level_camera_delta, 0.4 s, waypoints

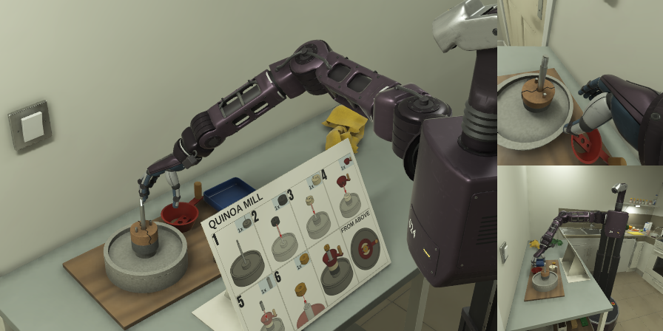R -187 1037 1376, -7 97 -21, -94 1 33, 62, tips 13 4 105, 17 78 106, 3 80 105, -10 82 102, -23 82 89. Base. Camera 1175, 0 57 82, 100 -1 0

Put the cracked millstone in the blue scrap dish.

R472474452476469506510t500493499i500504499m500501500r500500500l500501500 B500500500
